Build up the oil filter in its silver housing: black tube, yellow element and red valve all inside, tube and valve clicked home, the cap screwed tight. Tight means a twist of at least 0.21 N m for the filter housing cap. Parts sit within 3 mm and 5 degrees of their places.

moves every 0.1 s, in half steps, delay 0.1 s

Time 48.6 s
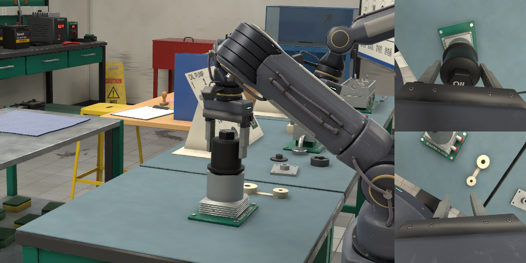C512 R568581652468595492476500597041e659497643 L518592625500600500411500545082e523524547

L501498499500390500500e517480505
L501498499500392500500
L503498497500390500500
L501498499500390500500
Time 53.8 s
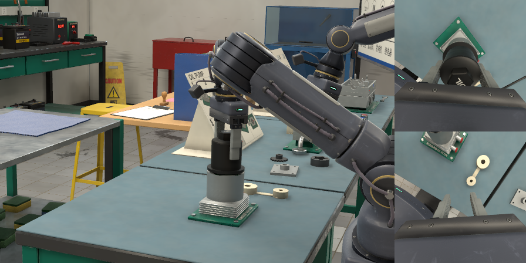C512 R568581652468594492476500597041e659497643 L518592625500600500481500598072e518531547

L500500497500608500500e483528501
L500500497500610500500
L500500497500610500500
L500500497500608500500e486528501
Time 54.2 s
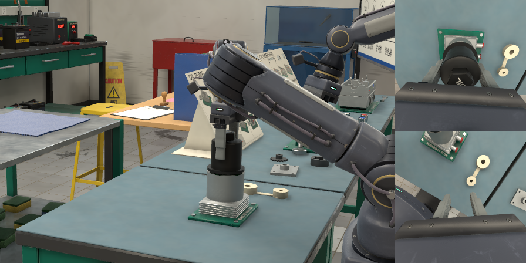C512 R568581652468594492476500597041e659497643 L518592625500600500549500587072e515535547

L500500497500608500500
L500500497500608500500
L500500497500602500500e489526503
L500500497500568500500
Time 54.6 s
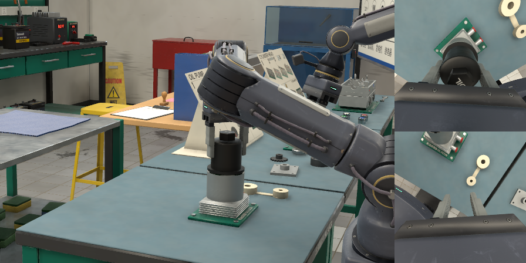C512 R568581652468594492476500597041e659497643 L518592625500600500598500519072e512541547

hold
L500500497500504500500
hold
hold
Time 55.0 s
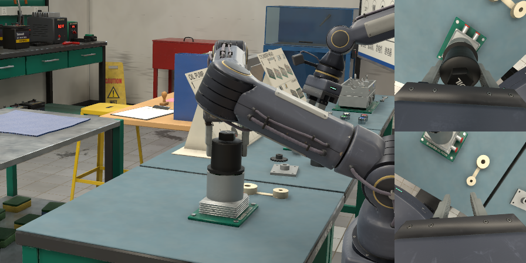C512 R568581652468594492476500597041e659497643 L518592625500600500600500507072e512542547

L500500497500498500510
hold
hold
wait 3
L504498498500492500500
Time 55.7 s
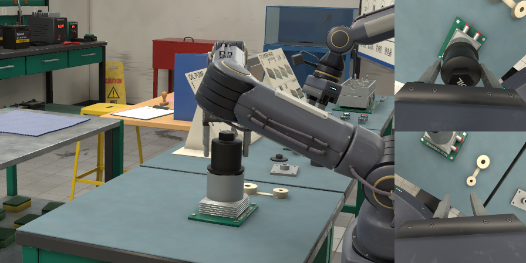C512 R568581652468595492476500597041e659497643 L517592625500600500600500508082e512542547

L503498500500456500500
L503498500500416500500e507484498
L501498499500396500500
L501498499500392500500
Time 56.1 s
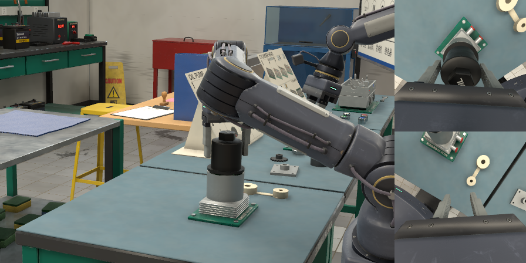C512 R568581652468595492476500597041e659497643 L518592625500600500589500546082e513539547

L501498499501390501500e511476497
L501498499500388500500
L501498499500392500500
L501498499500390500500e516476501
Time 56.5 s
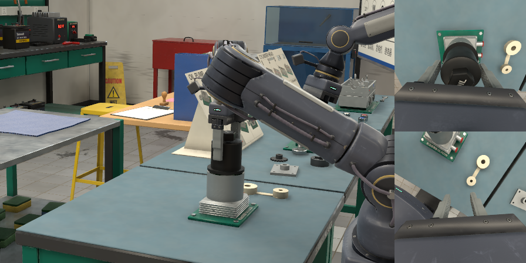C512 R568581652468595492476500597041e659497643 L517592625500600500529500596082e516533547

L503498497500390500500
L501500499500392500500
L501498499500392500500e514478502
L501498499500390500500
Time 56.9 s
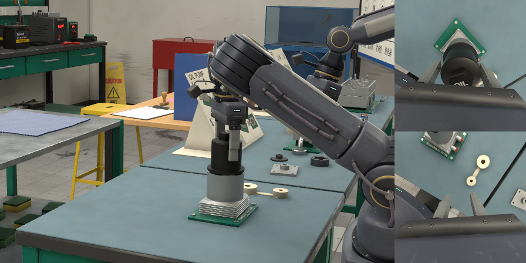C512 R568581652468595492476500597041e659497643 L518592625500600500452500588082e520528547

L501498499500390500500
L503498500500392500500e517478505
L501498499500390500500
L501498499500392500500
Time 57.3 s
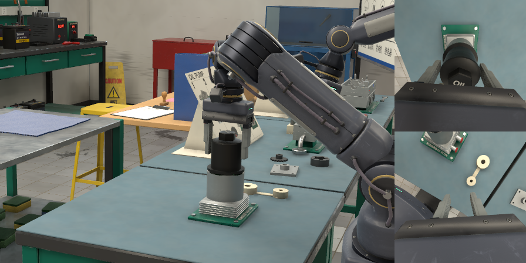C512 R568581652468595492476500597041e659497643 L518592625500600500404500527082e523523547

L501498499500390500500e517480505
L501498499500390500500
L500498497500390500500
L501498499500392500500
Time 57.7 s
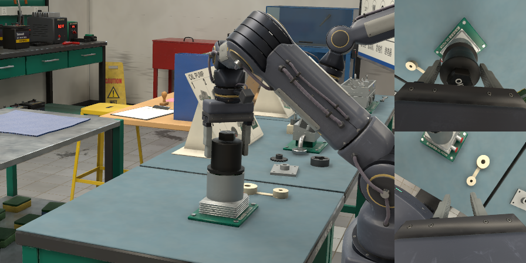C512 R568581652468595492476500597041e659497643 L518592625500600500413500450082e528519549

L503498497500390500500e519484506
L501498499500390500500
L501500499501390499500
L501498499500390500500
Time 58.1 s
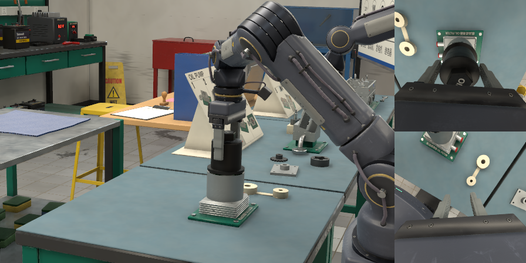C512 R568581652468595492476500597041e659497643 L518592625500600500474500403082e532515550

L501498499500390500500
L501498499500390500500e519486509
L501498499500388500500
L501500499500392500500
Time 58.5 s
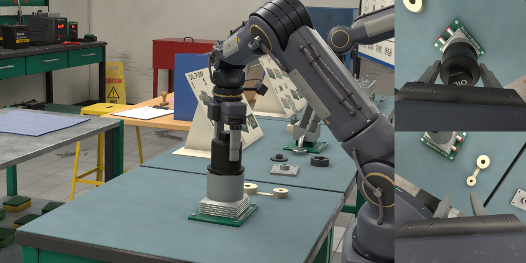C512 R568581652468594492476500597041e659497643 L518592625501600500551500414082e537511552

L501500499500390500500
L501498499500390500500e519488509
L501498499499390501500
L500498497499396501500
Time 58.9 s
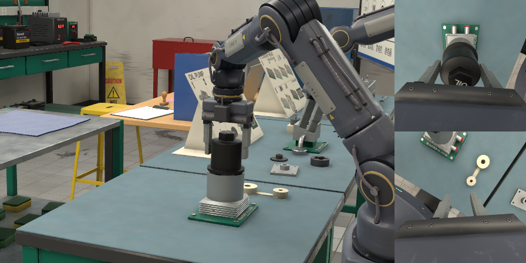C512 R568581652468595492476500597041e659497643 L518592625501600500597499476082e541509555

L501498499501434501500
L501498499501474501500
L501500496500496500500
L501500499500502500497
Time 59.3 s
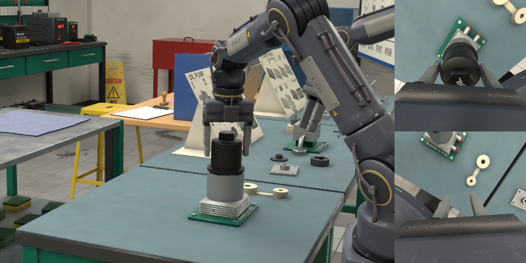C512 R568581652468595492476500597041e659497643 L518592625500600500599500516082e544507555

L501498499
L501498499500500500500
hold
L501500499500500500497
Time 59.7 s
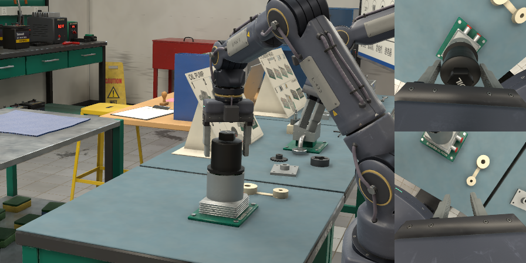C512 R568581652468595492476500597041e659497643 L518592625500600500599500516079e543507556

L501498499500500500497
L501498499500500500497
L501498499500500500497
L500500497500500500497
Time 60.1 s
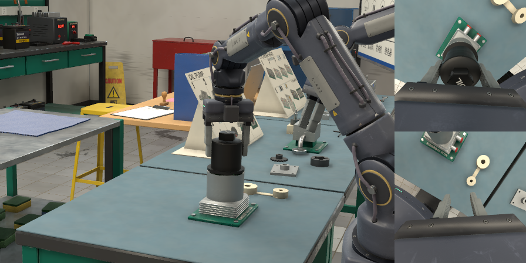C512 R568581652468595492476500597041e659497643 L518592625500600500599500516073e543507556

L500500497500500500497
hold
L500500497500500500497
L500500497500508500500
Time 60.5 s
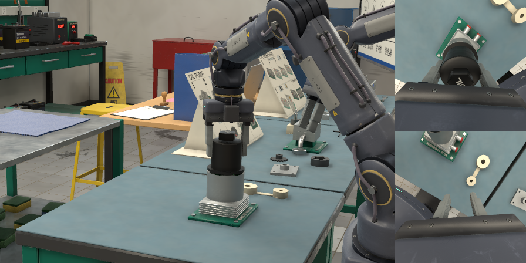C512 R569581652468594492476500597041e659497643 L518592625500600500599500516071e543507556

L500500497500546500497
L500500497501588501500e477512487
L500500497501608501500
L500500497500614500500
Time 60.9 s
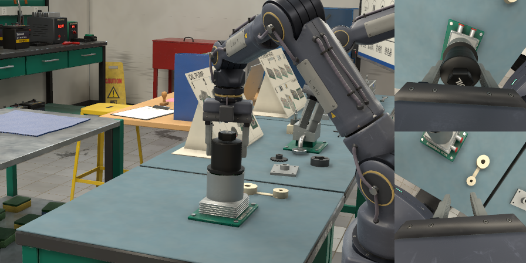C512 R568581652468594492476500597041e659497643 L518592625500600500593500464071e540509554

L500500497500612500500
L501500499500612500500e475518488
L501500499500614500500
L503500497500616500500
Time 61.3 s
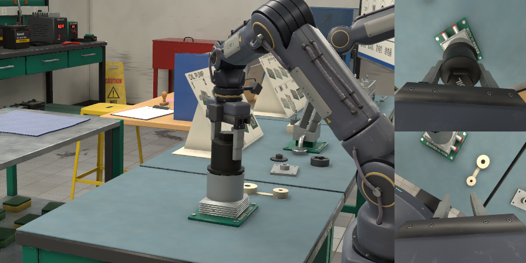C512 R568581652468594492476500597041e659497643 L518592625500600500537500407071e535513552

L503500497500612500500
L503500497500614500500e473520488
L501500496500614500500
L501500496501612499500
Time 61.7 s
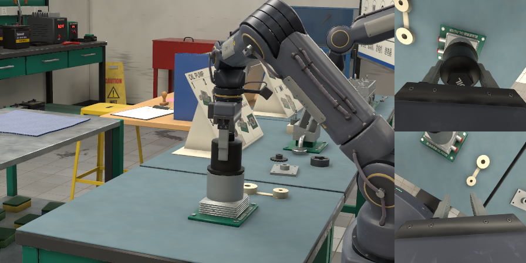C512 R568581652468594492476500597041e659497643 L518593625500600500457500410071e530516550

L501500496500612500500
L501500496500612500500e477524492
L501500496500612500500
L501500496500612500500
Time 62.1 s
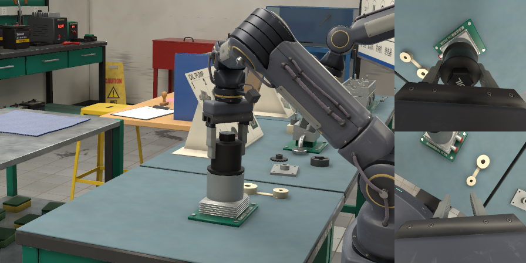C512 R568581652468594492476500597041e659497643 L518593625500600500405500469071e526521548

L501500496500614500500e476526494
L501500496500614500500
L501500496500614500500
L501500496500612500500e479528497
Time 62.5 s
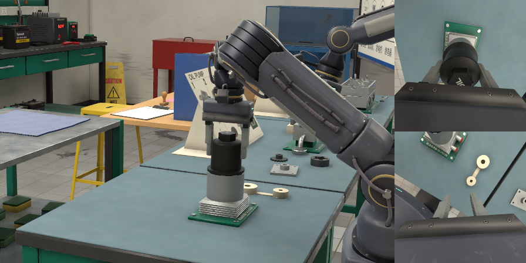C512 R568581652468594492476500597041e659497643 L518593625500600500413500549071e522525547

L501500496500614500500
L501500496500614500500
L501500496500612500500e482528499
L501500496500612500500
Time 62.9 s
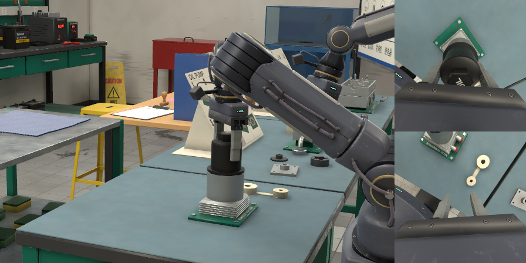C512 R568581652468594492476500597041e659497643 L518593625500600500467500595071e519530547

L500500497500612500500
L500500497500612500500e485528502
L500500497500612500500
L500500497500612500500
